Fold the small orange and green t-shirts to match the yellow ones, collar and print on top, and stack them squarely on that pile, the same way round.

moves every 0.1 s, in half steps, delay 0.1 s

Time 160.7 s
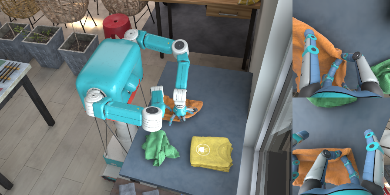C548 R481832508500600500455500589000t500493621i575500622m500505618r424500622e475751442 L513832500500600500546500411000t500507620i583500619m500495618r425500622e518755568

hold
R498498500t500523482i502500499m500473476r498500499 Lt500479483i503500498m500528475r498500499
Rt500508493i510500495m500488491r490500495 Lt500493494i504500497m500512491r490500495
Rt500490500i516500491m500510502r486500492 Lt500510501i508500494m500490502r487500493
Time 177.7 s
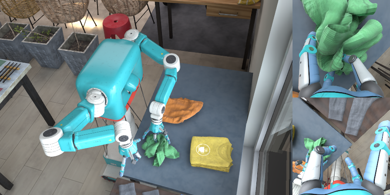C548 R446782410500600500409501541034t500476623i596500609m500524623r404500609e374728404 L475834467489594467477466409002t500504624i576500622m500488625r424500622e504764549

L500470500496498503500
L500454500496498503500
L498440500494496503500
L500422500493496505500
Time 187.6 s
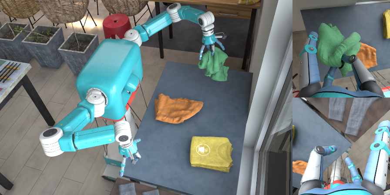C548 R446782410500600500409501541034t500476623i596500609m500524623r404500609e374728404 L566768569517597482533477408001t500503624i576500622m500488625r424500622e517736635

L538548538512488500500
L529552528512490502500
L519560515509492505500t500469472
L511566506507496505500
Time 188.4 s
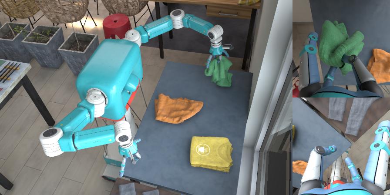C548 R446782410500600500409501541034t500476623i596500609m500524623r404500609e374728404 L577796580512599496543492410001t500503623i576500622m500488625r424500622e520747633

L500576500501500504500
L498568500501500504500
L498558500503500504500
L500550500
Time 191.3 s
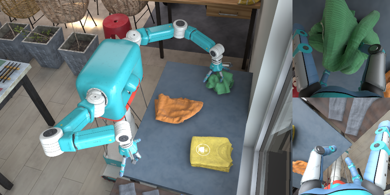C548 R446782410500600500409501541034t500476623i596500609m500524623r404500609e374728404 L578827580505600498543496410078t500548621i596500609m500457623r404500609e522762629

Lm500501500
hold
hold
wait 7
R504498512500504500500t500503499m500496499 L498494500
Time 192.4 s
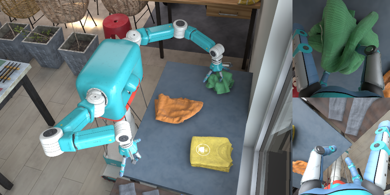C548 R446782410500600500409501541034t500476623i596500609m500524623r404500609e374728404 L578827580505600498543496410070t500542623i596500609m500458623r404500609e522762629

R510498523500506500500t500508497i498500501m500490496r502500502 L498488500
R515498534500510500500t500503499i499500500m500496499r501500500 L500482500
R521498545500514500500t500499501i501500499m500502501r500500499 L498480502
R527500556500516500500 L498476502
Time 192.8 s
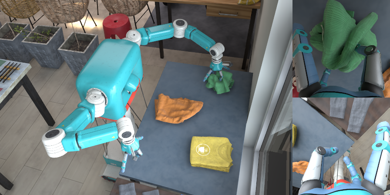C548 R449782415500600500411500546023t500481622i594500610m500518621r405500610e377729403 L577825580505600498543496410070t500542623i596500609m500458623r404500609e522761629

R533502566500520500500r497500497 L498472500
R538504577500524500500r497500497 L498468498
R544504584502526500500 L498466500500498502500
R547506590502528500500 L498466502
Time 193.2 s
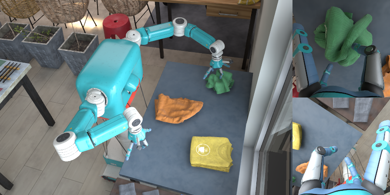C548 R457783430500600499419500559030t500479623i597500608m500522623r407500611e390730399 L577819580505600498543496410070t500542623i596500609m500458623r404500609e522758629

R547508592500528500500e611506495 L496466503
R547510590500528500500e614502506 L496466501
R545510590500528500500 L496466501
R547512590502530500500 L494468501500498500500
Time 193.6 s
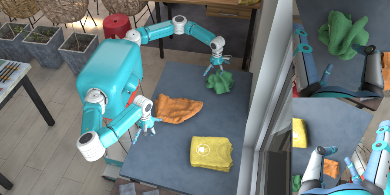C548 R467785450500600499433500574030t500479623i597500608m500522623r407500612e414732398 L577812580505600499544497410070t500542623i596500609m500458623r404500609e522755630

R547512590502530500500 L494470501500496500500
R548514588502530498500 L494470501500492502500
R549516590504530497500e597504551 L494470499500490502500
R551520589504530499500 L491472497500490502500
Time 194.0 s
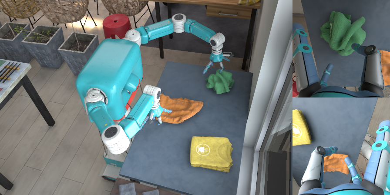C548 R478789469500600500451500587030t500479623i597500608m500522623r407500612e438734405 L576806580504600499548497412070t500542623i596500609m500458623r404500609e521752631

R551522589502530500500 L489472496500490502500
R550524587502530500500 L487472496500488502500
R548526588504530499500 L486472498501488504500
R548528588504530499500 L484474499500488502500
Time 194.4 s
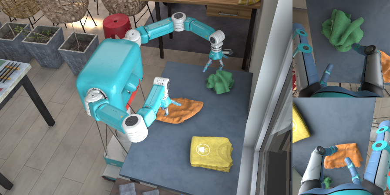C548 R490794488500600502471498596030t500479623i597500608m500522623r407500612e458736419 L574801579503600499555498416070t500542623i596500609m500458623r404500609e521749631

R548530586502530500500e559514578 L483474497500490502500
R546534584502530500500e551514577 L482478499500490502500
R543534582504530497500 L480478501500488502500
R541534579504530497500 L479480505500486502500
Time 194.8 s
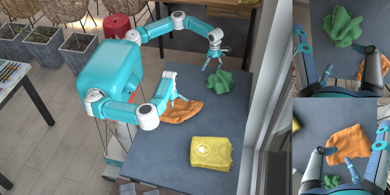C548 R500802506500600504494496600030t500479623i597500608m500522623r407500612e471739436 L570796579501600500562499421070t500542623i596500609m500458623r404500609e521747631

R536536575500528500500 L473482508500484502500
R534542574498528500500 L457486513500478502500
R532544572498526500500 L442488519500470502500e478484542
R528544562496522501500 L433490525500470502500e473478547
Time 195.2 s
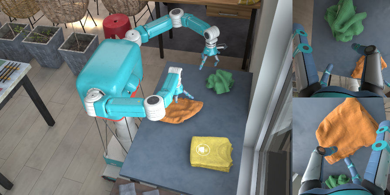C548 R509811522501600503515497599030t500479623i597500608m500522623r407500612e479745453 L563793581500600500572500431070t500542623i596500609m500458623r404500609e519745636

R523540553496518501500 L431490525500474500500e469482549
R517536542498516500500 L435492522500478500500
R514530534498514500500 L444492519500482502500
R510524527498510500500 L456494515500486502500
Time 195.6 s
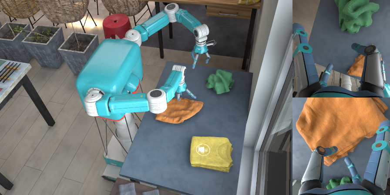C548 R514820533500600501528499596030t500479623i597500608m500522623r407500612e481751469 L549792586500600500584500446070t500542623i596500609m500458623r404500609e513741646

R507516519500508500500 L467496511500490500500
R504506510 L483498507500494500500
R500500502
L498498500
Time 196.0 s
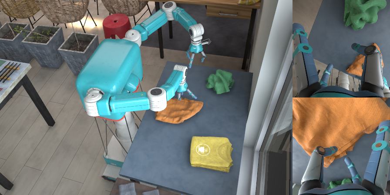C548 R515823536500600500533500594030t500479623i597500608m500522623r407500612e481755474 L544792588500600500588500452070t500542623i596500609m500458623r404500609e509740650

hold
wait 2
R488504500
R478514499
R472522500
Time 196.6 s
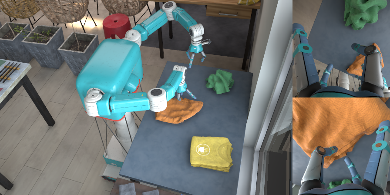C548 R514824536500600500533500595030t500479623i597500608m500522623r407500612e481755474 L544792588500600500587500451070t500542623i596500609m500458623r404500609e509740650

R474528500498500500500
R482532499
R490534500e498514502
R496532501
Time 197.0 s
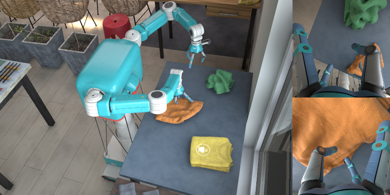C548 R510831536500600500533500595030t500479623i597500608m500522623r407500612e481758473 L544792588500600500587500451070t500542623i596500609m500458623r404500609e509740650

R498526500
R498514500
hold
hold
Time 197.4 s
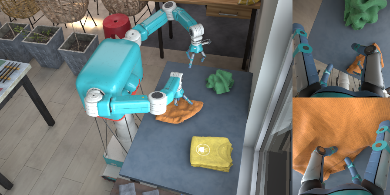C548 R509836536500600500533500595030t500479623i597500608m500522623r407500612e481761474 L544792588500600500587500451070t500542623i596500609m500458623r404500609e509740650

L498496500
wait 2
R500498500
R500500500
R498502500
R498504500
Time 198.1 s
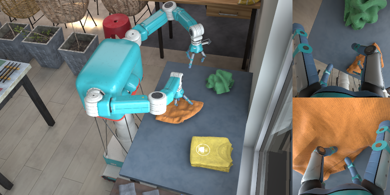C548 R510836536500600500533501594030t500479623i597500608m500522623r407500612e481761474 L544792588500600500587500451070t500542623i596500609m500458623r404500609e509740650

hold
R498502500
R498502500
R498504500
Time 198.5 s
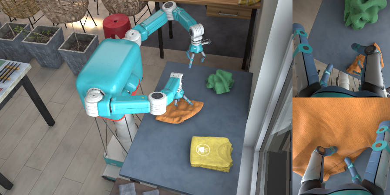C548 R509837536500600499533501595030t500479623i597500608m500522623r407500612e481761474 L544792588500600500587500451070t500542623i596500609m500458623r404500609e509740650

R498504502
R498504502
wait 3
Rt500502500m500499501
Rt500505500m500496500
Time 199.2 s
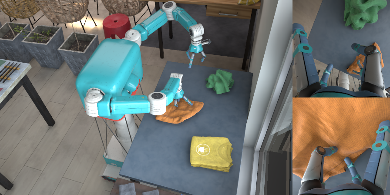C548 R509838536500600499533501594029t500479623i597500608m500521623r407500612e481762474 L544792588500600500587500451070t500542623i596500609m500458623r404500609e509740650

hold
R498502500t500505500m500495500
Rt500505500m500496500
Rt500505500m500496500
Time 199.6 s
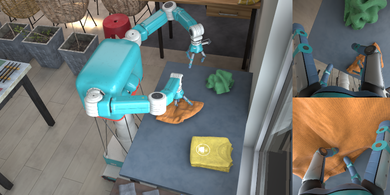C548 R509838536500600499533501594020t500483623i597500608m500517623r407500612e481762474 L544792588500600500587500451070t500542623i596500609m500458623r404500609e509740650

Rt500505500m500495500
Rt500506500
Rt500506500m500495500
Rt500501499m500495500
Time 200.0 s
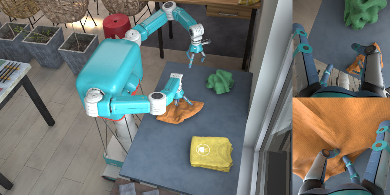C548 R509838536500600499533501594012t500488624i597500608m500514623r407500612e481762474 L544792588500600500587500451070t500542623i596500609m500458623r404500609e509740650

Rm500495500
R500502500m500494499
Rt500501499m500497499
Rt500512494i498500502m500484491r497500498
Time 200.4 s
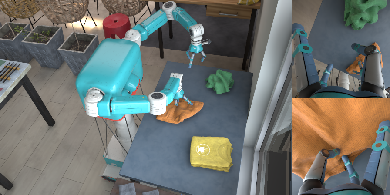C548 R509838536500600500533500595009t500488623i597500608m500511624r407500612e481762474 L544792588500600500587500451070t500542623i596500609m500458623r404500609e509740650

Rt500523485i495500504m500470476r499500500
Rt500529476m500463461r503500502
R498500500t500526478i495500504m500466464r506500505
Ri495500504r506500504
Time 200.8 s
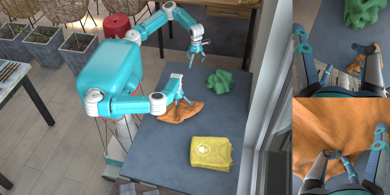C548 R509838536500600500533500595000t500493621i592500612m500506621r409500613e481762474 L544792588500600500587500451070t500542623i596500609m500458623r404500609e509740650

R498502500i495500504r503500502
Ri494500504r502500502
Ri494500504r505500503
Ri494500504r504500502
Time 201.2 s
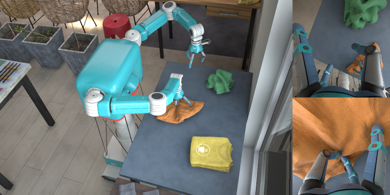C548 R509838536500600500533500594000t500493621i587500616m500506621r413500616e481762474 L544792588500600500587500451070t500542623i596500609m500458623r404500609e509740650

R498502500i494500503r501500501
Ri494500503
hold
Ri494500503
